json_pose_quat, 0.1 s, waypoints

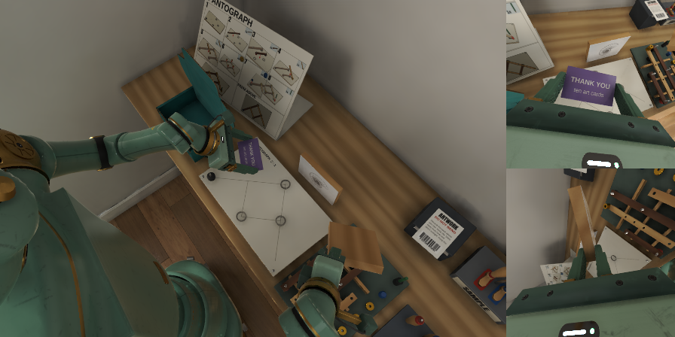R 467 -206 252, 64 30 -71, -54 -48 -69, 17. L 483 127 187, 63 -31 -71, -45 -90 0, 87. Base. Camera 293 -239 955, 20 38 -90, 82 -57 -6
{"right": {"position": [0.467, -0.206, 0.252], "rotation": [0.298, -0.827, 0.415, -0.237], "gripper": 0.017}, "left": {"position": [0.483, 0.127, 0.187], "rotation": [0.085, 0.900, -0.213, 0.371], "gripper": 0.087}, "base": [0.000, 0.000, 0.000]}

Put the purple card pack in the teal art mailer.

{"right": {"position": [0.468, -0.206, 0.253], "rotation": [0.298, -0.823, 0.420, -0.240], "gripper": 0.000}, "left": {"position": [0.484, 0.126, 0.186], "rotation": [0.087, 0.902, -0.207, 0.369], "gripper": 0.078}, "base": [-0.034, 0.021, 0.047]}
